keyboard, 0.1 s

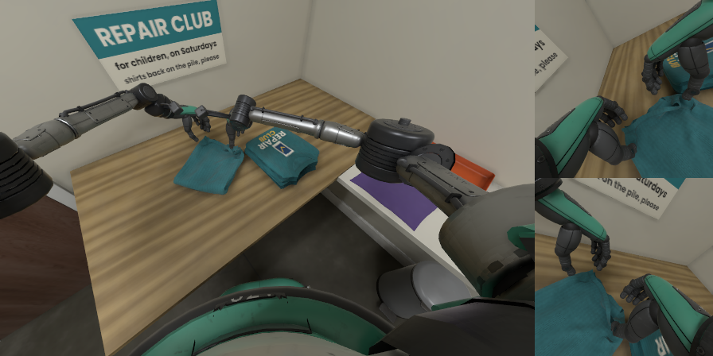R -127 447 501, -21 98 1, -14 -4 99, 45, tips 15 17 124, 21 77 126, 4 77 125, -12 79 122, -27 80 109. L -244 447 533, 14 99 -4, -48 4 -87, 45, tips 15 -17 124, 21 -77 125, 4 -77 125, -13 -78 122, -28 -80 109. Base. Head -9 49. Camera 534, 1 81 59, 100 -1 0

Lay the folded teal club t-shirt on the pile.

L> d1 f3
